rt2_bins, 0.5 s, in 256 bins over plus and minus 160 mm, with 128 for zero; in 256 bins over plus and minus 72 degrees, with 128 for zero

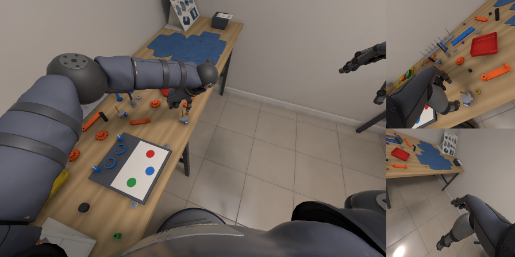R 379 -478 1128, 0 0 -100, 100 0 0, 96, tips 15 -12 123, 21 106 124, 4 106 125, -13 107 122, -28 104 102. L 564 -16 903, 0 0 -100, -48 -88 0, 32, tips 15 -14 124, 16 -79 125, 6 -43 75, -10 -40 66, -21 -39 59. Base. Camera 121 -10 1394, 55 -8 -83, -14 -99 0

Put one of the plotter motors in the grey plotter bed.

0 128 128 128 128 128 128 0 128 128 128 128 128 128 128 128 128 128 128 128 128 128 128 129 119 124 128 128 130 168 128 128 128 128 128 128 128 128 128 128 128 128 128 128 128 128 128 128
